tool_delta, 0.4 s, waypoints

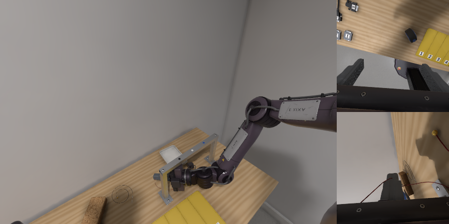R -77 604 404, -97 19 17, 14 95 -29, 0. L -217 327 30, 0 100 0, 68 0 73, 110. Base. Camera 671, -2 55 84, 100 4 0

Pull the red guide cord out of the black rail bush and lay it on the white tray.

R510512478485528499500 L500500500500500500500 B500500500
